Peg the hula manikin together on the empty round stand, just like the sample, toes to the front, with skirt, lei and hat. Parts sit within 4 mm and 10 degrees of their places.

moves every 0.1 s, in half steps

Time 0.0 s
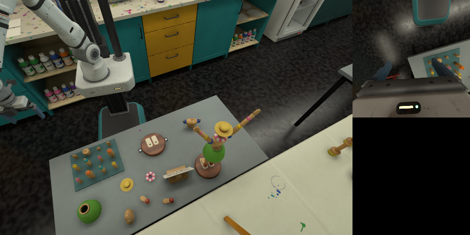C555 R329674367500600500597501526110e360559435

hold
B500500504
B500500513
B500500528
B500500544
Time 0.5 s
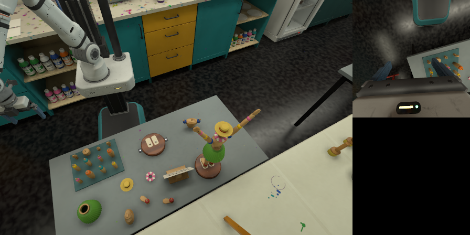C555 R331674367500600500596500527110e361559435

R502500499 B500500561
R504500499 B500501576
B500501587
B500502596
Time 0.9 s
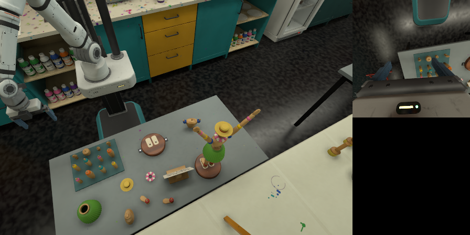C555 R348674362500600500591501541110e367559434

B501503604
B501503608
R502500499500498500500 B500503610
B501505607
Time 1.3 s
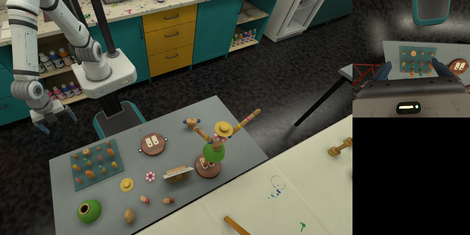C555 R374674359500600499580500560110e377559433

R503500500 B501507601
B499505591
B499508578
R497500500 B500511562
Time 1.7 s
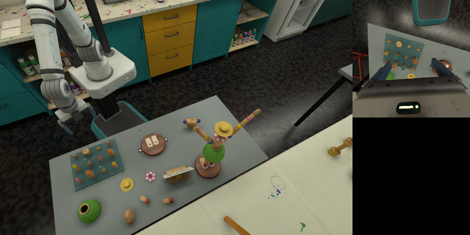C555 R397674361500600499567500574110e386559435

B499510549
R494500499500502500500 B500511535
B506512521
R503500500 B516512515
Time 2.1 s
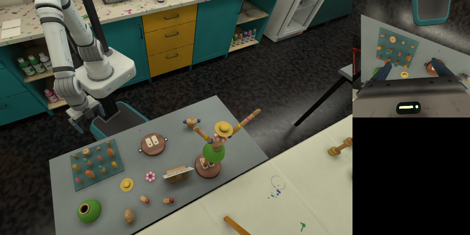C555 R405674363500600499562501578110e390559436

R498500497 B527511505
B538510493
B544508485
R502502499 B546507483
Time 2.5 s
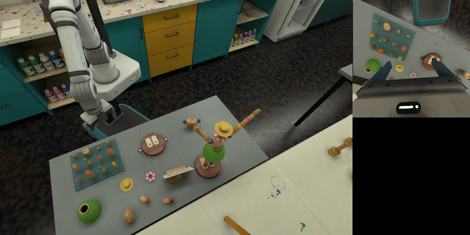C555 R422674357500600499558501581110e403559429

B544507483
B540507482
B532506481
B522506481
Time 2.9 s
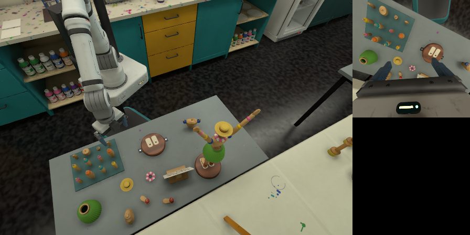C555 R435674348500600499558501582110e415559420

hold
hold
hold
hold
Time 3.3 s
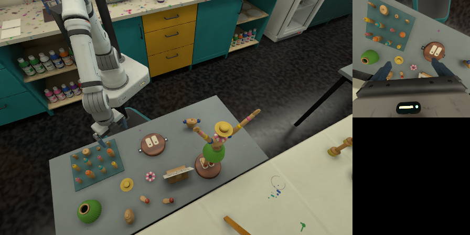C555 R434674347500600499560501580110e416559418

hold
hold
hold
hold
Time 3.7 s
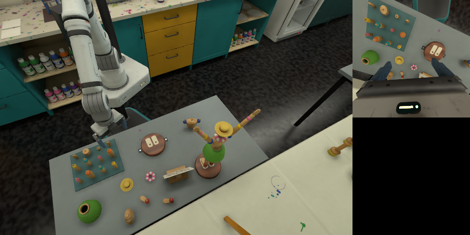C555 R434674346500600499560501580110e416559418

hold
hold
R521514481500504500460 B500500500
R546532461500508500460
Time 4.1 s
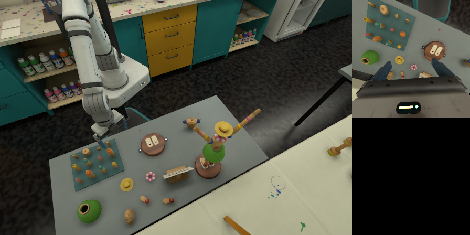C555 R435675345500600499561501579110e417560416

R564546445500512500460
R576552435500516500460
R581554432500518500460
R581554429500520500463
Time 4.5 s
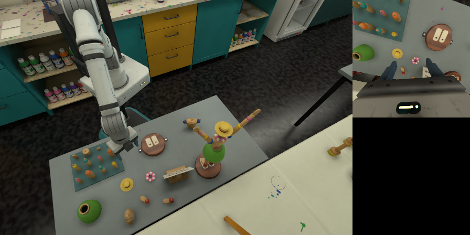C555 R449684334499600500568501573080e427570400

R581552429499522498500
R581552429499522498500
R581552429499520498500
R581554429499520498500
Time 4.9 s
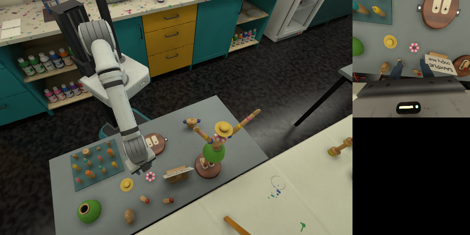C555 R469697316499600500580500560047e438585386

R581556429499520498500
R581558432499518498500
R581562434499514498500
R578562437500512500500
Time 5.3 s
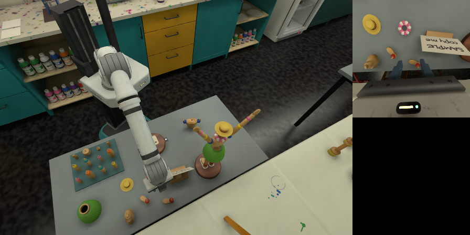C555 R486710301500600500587500549047e449607374

R566556448500510500500
R550544463499506498500
R525522480
R508506494
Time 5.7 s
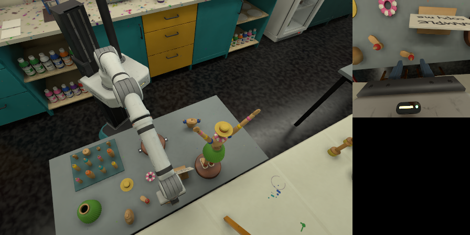C555 R497719293500600501589500545047e455627369

hold
hold
R500520497500504500500
R499540496500506500500
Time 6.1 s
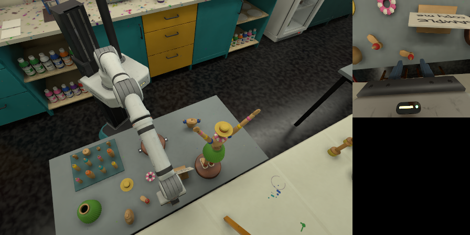C555 R497721293500600500590500544047e455629369

R499548498
R500540500
R498534501
R500530500
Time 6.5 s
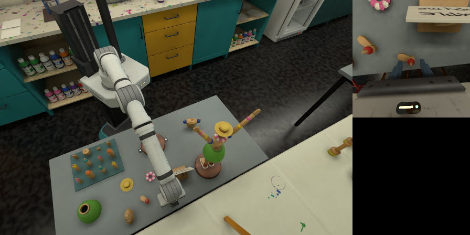C555 R497730293500600501591500542047e456635367

R500518500
hold
hold
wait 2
R500500500500500500460
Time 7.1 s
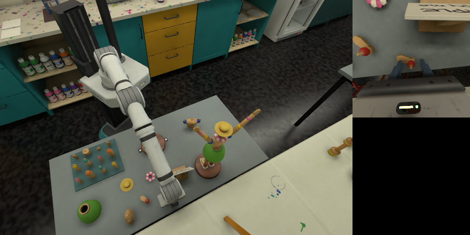C555 R497732293500600501591500542047e456637367

R500500500500500500460
R500500500500500500460
R498498501500500500464
hold
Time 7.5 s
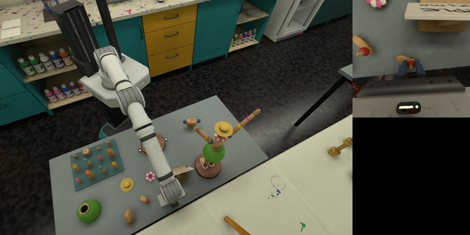C555 R497732293500600501591500542021e456637367

hold
R496490501500504500500
R487472505500508500500
R464456516498518501500
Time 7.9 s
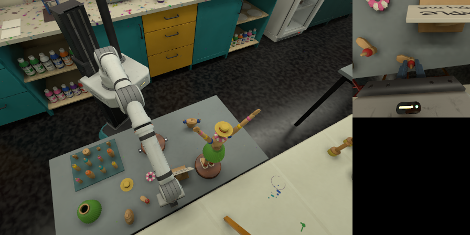C555 R496731293500600501591500541020e455633367

R436448532500532500500
R417446550500542500500
R411450565500548500500
R419458581501550502500
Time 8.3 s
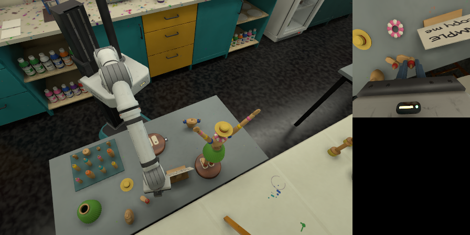C555 R480719303501600499599500512020e447608373

R430468595501552502500
R444478607501554502500
R460488615501554502500
R477498620501552502500
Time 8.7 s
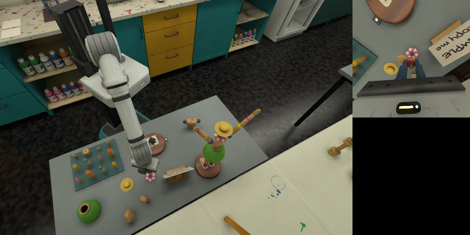C555 R468714322500600499597500477020e440588384

R489508623503548500500
R496514622502544499500
R498520621500540500500
R494520609501534502500
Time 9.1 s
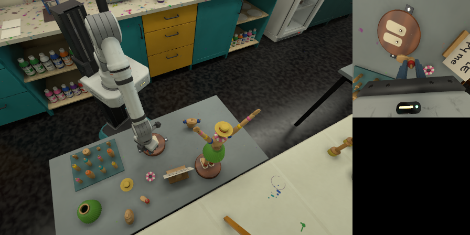C555 R466716348500600499583499445020e442579394

R488518588501524502500
R486512557502514499500
R491506525502506499500
hold
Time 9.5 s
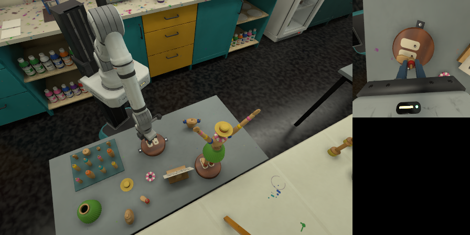C555 R464720365500600500573500432020e443577398

hold
hold
R504504499
R507510499
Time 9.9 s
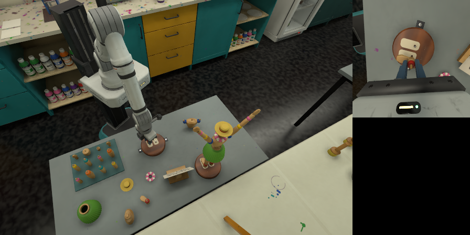C555 R464720365500600500573500432020e443577397

R504514499
R502514499
R500514500
R501514502
